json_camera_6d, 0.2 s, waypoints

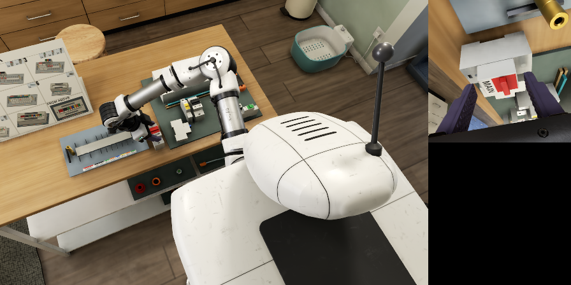R -222 -42 1169, 42 20 89, -41 -83 38, 62. Base. Camera 1118, 8 -44 -89
{"arm": {"position": [-0.222, -0.042, 1.169], "rotation": [-0.811, 0.521, 0.266, -0.410, -0.831, 0.377], "gripper": 0.062}, "base": [0.000, 0.000, 0.000]}

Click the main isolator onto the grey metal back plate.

{"arm": {"position": [-0.221, -0.046, 1.166], "rotation": [-0.902, 0.429, -0.043, -0.412, -0.828, 0.381], "gripper": 0.062}, "base": [0.000, 0.000, 0.000]}
